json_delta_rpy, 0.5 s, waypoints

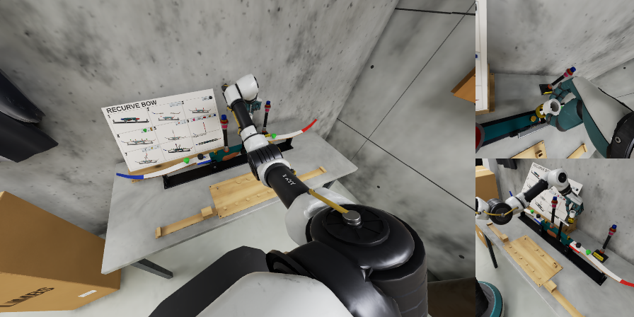R 619 -504 306, 1 -2 -100, 61 -79 2, 28, tips 15 25 124, 24 68 125, 6 68 125, -10 43 56, -22 42 51. Base. Head -34 47. Camera 59 -50 756, 56 -38 -73, -57 -82 0

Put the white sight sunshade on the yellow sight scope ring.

{"arm": {"position": {"x": -0.6, "y": 0.2, "z": -11.7}, "rotation": {"roll": 2.0, "pitch": 0.8, "yaw": 0.0}, "grip": 0.14, "thumb": {"thumb_x": 1.1, "thumb_y": 13.4, "thumb_z": -3.7}, "index": {"index_x": -1.2, "index_y": -7.3, "index_z": -1.7}, "middle": {"middle_x": -0.1, "middle_y": -6.1, "middle_z": -2.2}, "ring": {"ring_x": -0.3, "ring_y": -0.1, "ring_z": 0.0}, "little": {"little_x": 0.4, "little_y": 0.0, "little_z": -0.1}}, "base": {"forward": -0.1, "left": 0.1, "turn_left": 0.0}}
